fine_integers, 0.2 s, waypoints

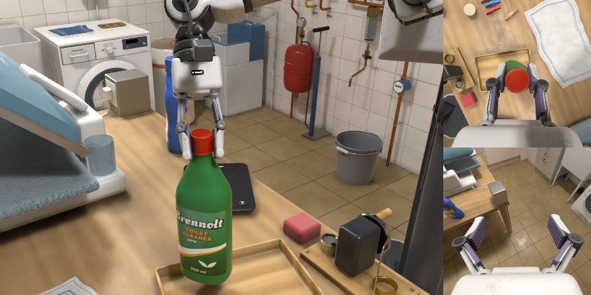R 606 -225 449, 80 38 -46, 44 -90 2, 96. L 373 840 291, -26 50 -83, 89 46 -1, 34. Camera 159 1383 589, 29 -85 -45, -95 -32 0
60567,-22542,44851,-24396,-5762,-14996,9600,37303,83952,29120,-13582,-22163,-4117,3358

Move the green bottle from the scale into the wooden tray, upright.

60574,-22592,44869,-24389,-5755,-15007,9600,36608,86324,28238,-12944,-22412,-4120,2876
